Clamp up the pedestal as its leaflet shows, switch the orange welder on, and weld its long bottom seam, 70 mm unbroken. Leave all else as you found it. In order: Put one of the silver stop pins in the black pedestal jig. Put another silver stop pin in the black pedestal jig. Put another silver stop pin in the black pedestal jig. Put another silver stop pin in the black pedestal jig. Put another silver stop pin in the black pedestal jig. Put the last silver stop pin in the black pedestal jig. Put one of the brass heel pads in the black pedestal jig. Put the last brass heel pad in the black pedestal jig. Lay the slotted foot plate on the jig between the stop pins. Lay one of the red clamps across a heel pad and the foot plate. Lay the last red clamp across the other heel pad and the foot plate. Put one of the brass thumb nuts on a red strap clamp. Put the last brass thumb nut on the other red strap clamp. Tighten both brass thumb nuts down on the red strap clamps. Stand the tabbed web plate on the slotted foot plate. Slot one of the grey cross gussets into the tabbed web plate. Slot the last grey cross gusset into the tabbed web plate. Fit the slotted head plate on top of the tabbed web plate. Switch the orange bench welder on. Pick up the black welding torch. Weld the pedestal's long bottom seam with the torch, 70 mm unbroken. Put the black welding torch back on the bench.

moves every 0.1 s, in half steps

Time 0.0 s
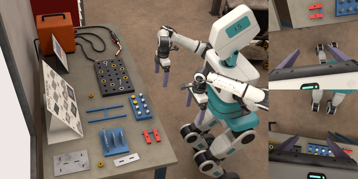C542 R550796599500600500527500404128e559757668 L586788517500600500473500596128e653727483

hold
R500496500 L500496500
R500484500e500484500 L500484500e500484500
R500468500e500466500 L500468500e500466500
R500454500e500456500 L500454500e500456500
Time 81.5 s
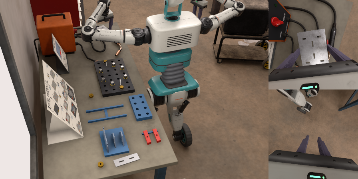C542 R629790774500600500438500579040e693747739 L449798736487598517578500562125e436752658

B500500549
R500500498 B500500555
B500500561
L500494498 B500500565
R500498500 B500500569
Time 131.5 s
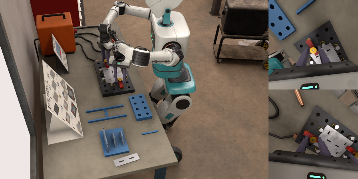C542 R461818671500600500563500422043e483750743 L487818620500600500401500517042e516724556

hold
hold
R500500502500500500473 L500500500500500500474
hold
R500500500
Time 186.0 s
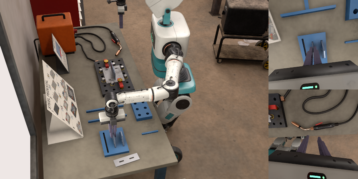C542 R485790748500600500494500600040e534747798 L481823510500600500597500525006e554754528

hold
L500494500
L500462500
L498428502
L498416512
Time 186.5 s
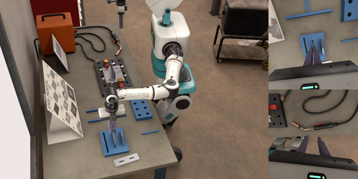C542 R485790748500600500494500600040e534747798 L480813511500600500597500525005e553753529

L496420527
L494442543500490500500e496482503
L494468557502480500500
L493484576502472500500
L489492592500468500500
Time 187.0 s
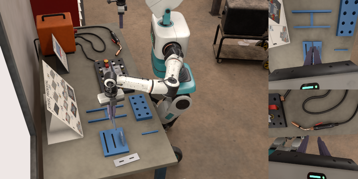C542 R485790747500600500494500600040e534747798 L479802526499600500591501541005e553750529

L488494603500468500500
L489494605502468500500
L487496605502468500500e473480508
L487496607502468500500
L487494607502468500500
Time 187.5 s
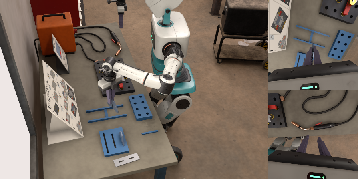C542 R485790748500600500494500600040e534747798 L476800555499600499575501567005e547746531

L489494605502468500500
L487494605502468500500
L487496607502468500500
L487496605502468500500e444472530
L489496605502468500500e444468534
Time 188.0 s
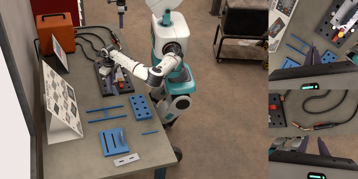C542 R485790748500600500494500600040e534747798 L473799584500600500551500586005e533740537

L489494605500468500500e439470541
L489494605500468500500e438472547
L487494605502466500500e439472553
L486494603502466500500e440474559
L487494605502468500500e440476565
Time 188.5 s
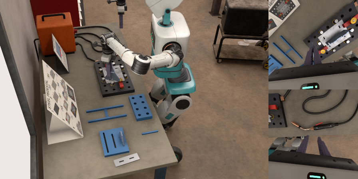C542 R485790748500600500494500600040e534747798 L470798613500600499522500598005e516732551

L487494605500468502500e445476570
L489494605500468502500e450478574
L488494603502468500500e454480577
L486494603502468500500e457482583
L488496601500468502500e463486584
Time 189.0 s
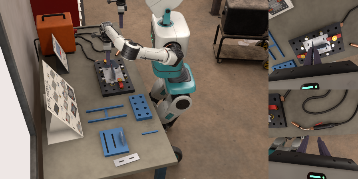C542 R485790748500600500494500600040e534747798 L467797642500600499491501600005e503726573

L492496586500470502500e474490572
L493498566502472500500e484492557
L491508552502482500500
L494516541
L497512525
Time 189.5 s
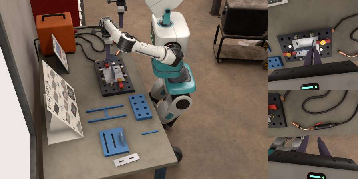C542 R485790748500600500494500600040e534747798 L466799658500600499475501597005e498726590

L499504508
hold
hold
hold
hold
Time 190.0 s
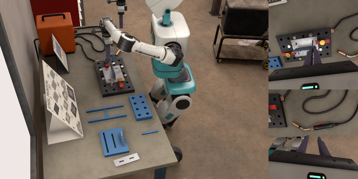C542 R485790748500600500494500600040e534747798 L466799658500600500475500597005e497726590

hold
hold
L502498498
hold
hold
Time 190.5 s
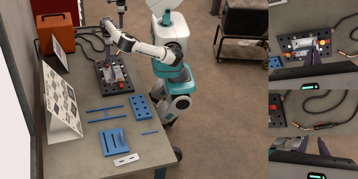C542 R485790748500600500494500600040e534748798 L466799658500600500475500597005e497726590

hold
L500510502
L500522502
L500528500
L500528500
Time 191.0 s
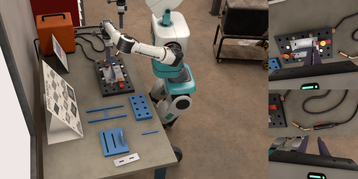C542 R485790748500600500494500600040e534748798 L466804658500600500475500597005e496728590

L500526500
L500524500
L500520500
L500516500
hold
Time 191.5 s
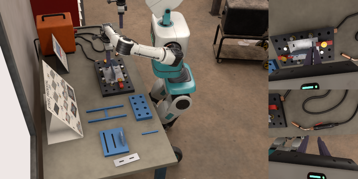C542 R485790748500600500494500600040e534748798 L466810658500600500475500597005e495731590

hold
hold
L500512500
L500524500e498504500
L500530500
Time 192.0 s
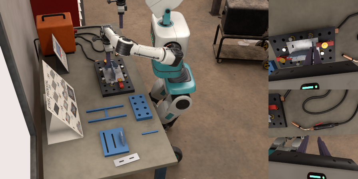C542 R485790748500600500494500600040e534747798 L466813658500600500475500597005e495732590

L502526502
L502516500
L500504500
hold
hold
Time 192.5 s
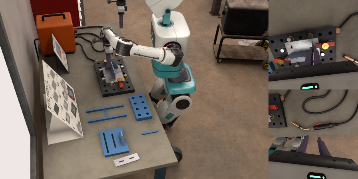C542 R485790748500600500494500600040e534747798 L466816658500600500475500597005e494733590

L500504500500498500525
hold
hold
hold
hold
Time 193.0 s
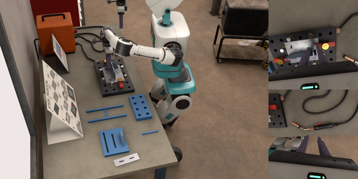C542 R485790748500600500494500600040e535747798 L466817658500600500474500597030e494734591

hold
L500478500
L500442500
L502424488
L507430467e524464468
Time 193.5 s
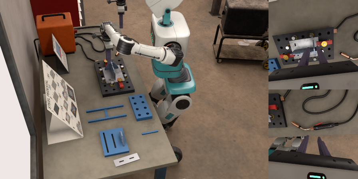C542 R485790748500600500494500600040e534747798 L466805656500600500474500597030e496729589

L511448448500510500500
L512472440500524500500
L514490429500532498500
L518500411500532498500
L518502400500532500500e543510415
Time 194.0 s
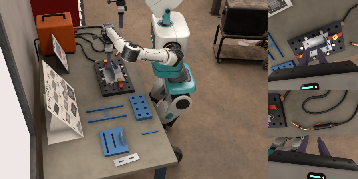C542 R485790748500600500494500600040e534747798 L470799636500600501498499600030e503728571

L520500396498532500500e551508418
L522500396498532498500
L520500396498532498500
L520500396500532498500
L520500396500532500500
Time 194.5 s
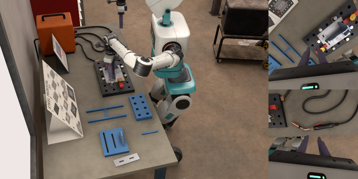C542 R485790748500600500494500600040e535747798 L475799607500600501529499596030e519734549

L520500396498532500500e569522444
L522500398498534498500e568520452
L520500398498534498500
L520500396498532500500
L520500396498532500500
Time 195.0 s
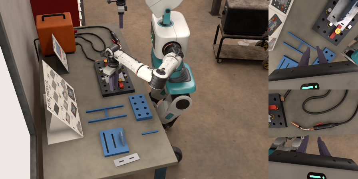C542 R485790748500600500494500600040e535747798 L480799578499600501557499582030e538742534

L520500396498532500500
L520500396498532498500
L520500396498532498500
L520500396498532500500
L520500396498534500500
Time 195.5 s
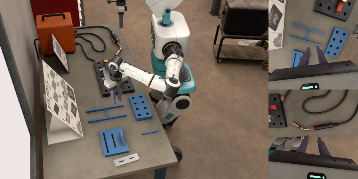C542 R485790748500600500494500600040e535747798 L485799550500600501579499561030e554750529

L520500396498534500500
L520500396498532500500
L518500400498532500500
L517500409498534500500
L513504419498530500500
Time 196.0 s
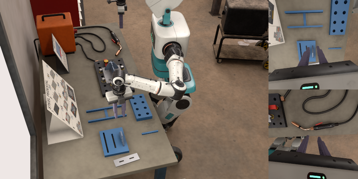C542 R485790748500600500494500600040e535747798 L490799523500600501594500533030e561753528

L511510432498522500500
L509524450498514500500
L506546469
L502546484
L499522494
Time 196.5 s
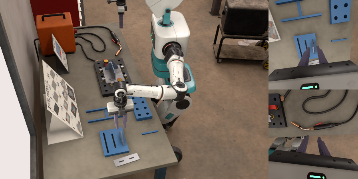C542 R485790748500600500494500600040e535747798 L491808513500600501597499525030e563755527

hold
hold
hold
L500514500
L500526500
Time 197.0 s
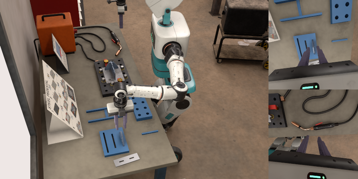C542 R485790748500600500494500600040e535747798 L491810513500600500597500525030e564755527

L500532500
L500534500500502500500
L500536500
L498536502
L498534502
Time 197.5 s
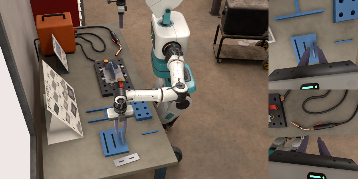C542 R485790748500600500494500600040e535747798 L491819513500600500597500524030e565756527

L500532500
L500520500
L500506500
hold
hold
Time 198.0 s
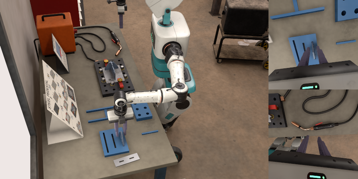C542 R485790748500600500494500600040e535747798 L491823513500600500597500524030e565757527

L500500500500500500470
hold
hold
hold
hold
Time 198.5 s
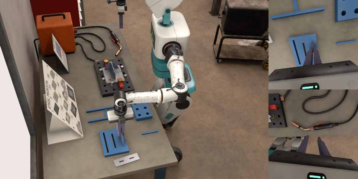C542 R485790748500600500494500600040e535747798 L491823513500600500597500524006e565757527

hold
L500494500
L499466508
L495436521500496500500
L491438548500482500500
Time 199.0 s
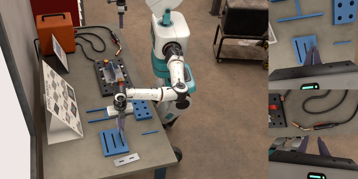C542 R485790748500600500494500600040e534747798 L491814516500600500596500528005e565756527

L486460575498468500500
L485476591500462500500
L482482600502460500500
L482486603502460500500
L483486605502460500500
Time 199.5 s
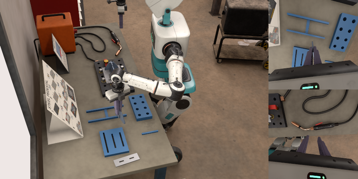C542 R485790748500600500494500600040e534747798 L487808542499600499580501560005e560755528

L483484605502460500500e460482506
L482486603502460498500e452478507
L482484603500460500500e443476512
L480486604500460500500e439478515
L480484604502460500500e436474519
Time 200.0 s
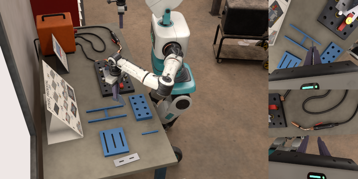C542 R485790748500600500494500600040e534747798 L482804571500600499552501586005e546749530

L482486603502460500500e431472526
L482484603502460500500e432472530
L483484605502460500500e428472536
L482484603500460500500e426470545
L482486603500460500500e428470551
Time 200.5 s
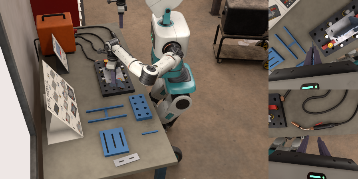C542 R485790748500600500494500600040e534747798 L478800600500600499516501599005e526741541

L480486604502460502500e433470556
L480484602502460502500
L481484598502454500500
L484490589500454500500
L488502572500470502500
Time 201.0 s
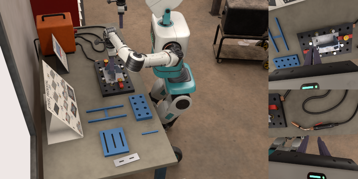C542 R485790748500600500494500600040e534747798 L474798626500600499477501597005e509734559

L491510552502490502500
L495510525
hold
hold
hold
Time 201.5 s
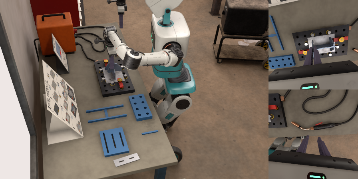C542 R485790748500600500494500600040e534747798 L473799631500600500475500597005e505734563

hold
L500510500
L500522500e498504500
L500528500e498504500
L502526500
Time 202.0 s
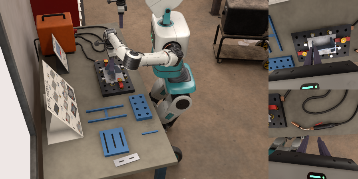C542 R485790748500600500494500600040e535747798 L473804631500600500475500597005e505735563

L502526500
L500524500
L500520500
L500514500
L500506500
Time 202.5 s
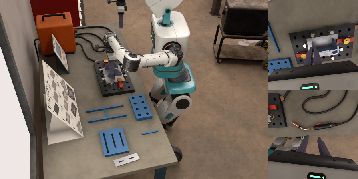C542 R485790748500600500494500600040e535747798 L473810631500600500475500597005e504737563

hold
hold
L500512500500498498500
L500524500
L500530500500500500500
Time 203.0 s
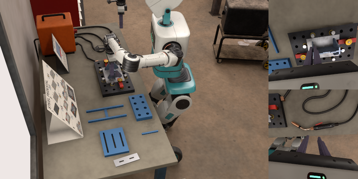C542 R485790748500600500494500600040e535747798 L473813631500600500474500597005e504739563

L500528500
L500516500
hold
hold
L502502500500500500540
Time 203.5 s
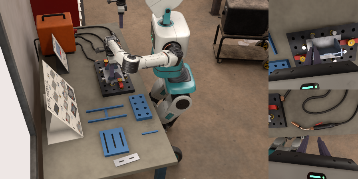C542 R485790748500600500494500600040e535747798 L473816631500600500475500597005e503741563

L502502500500500500540
L502504500500500500540
L500502500500500500540
L500500500500500500523
hold
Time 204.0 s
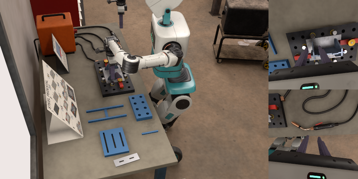C542 R485790748500600500494500600040e535747798 L473817631500600500475500597045e503741563

hold
hold
hold
hold
L500480500
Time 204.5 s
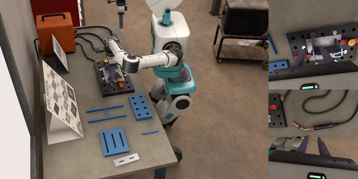C542 R485790748500600500494500600040e535747798 L473816631500600500475500597060e503741563

L500444500
L502428484e519466489
L508436456e534472469
L514460429e545492449
L518482411500498498500e558504435
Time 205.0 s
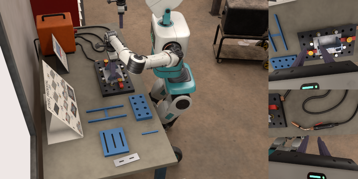C542 R485790748500600500494500600040e535747798 L475802620500600500474500597060e510735556

L518494400500496498500
L520498398
L520500396498498500500
L520500398498496500500
L520500398
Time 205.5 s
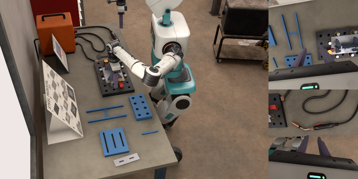C542 R485790748500600500494500600040e535747798 L480801592500600500471500596060e530741539

L520500398
L518502398500498498500e568520470
L518502398e565516477
L520500398498498500500
L520500398498496500500
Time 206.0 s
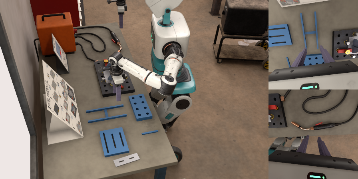C542 R485790748500600500494500600040e535747798 L485801563500600501470499595060e549748530

L520500398
L520500398498498500500
L520500398498498500500
L518500398
L518500398498496498500
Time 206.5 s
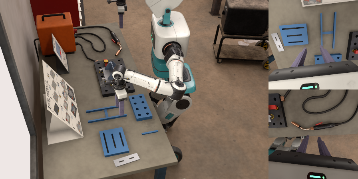C542 R485790748500600500494500600040e535747798 L490801535500600501468499595060e561753528

L518500398
L520500398498498500500
L518500398498498500500
L518500398
L518500398496498501500
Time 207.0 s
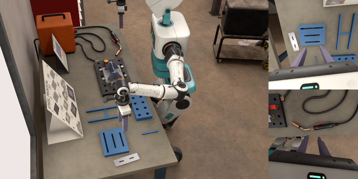C542 R485790748500600500494500600040e535747798 L495801507500600501466499594060e564755527

L518500397496496501500
L516498397
L515504403498498500500e464480505
L514516413
L509530432496498501500
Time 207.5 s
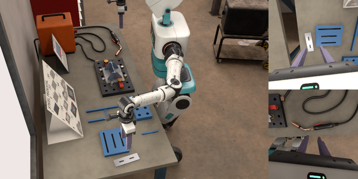C542 R485790748500600500494500600040e535747798 L499804481500600502464499593060e556751528

L504550457
L499562478
L497566492
L498552498
L500524500
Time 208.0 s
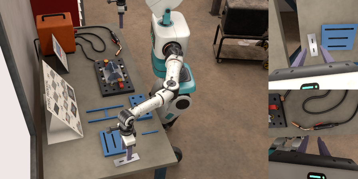C542 R485790748500600500494500600040e535747798 L500819477501600500463500593060e554754528

hold
hold
hold
hold
L500520500
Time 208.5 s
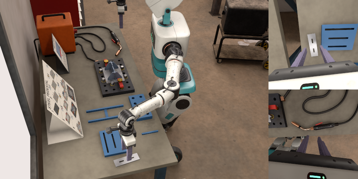C542 R485790748500600500494500600040e535747798 L500819477500600500463500593060e555754528

L500540500
L500544500
L500538500
L500532500
L500528500
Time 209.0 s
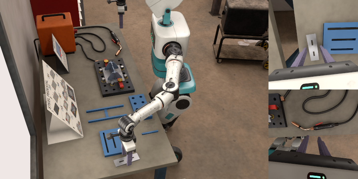C542 R485790748500600500494500600040e535747798 L500830477500600500463500593060e554756528

L498516500
hold
hold
L500500500500500500468
hold
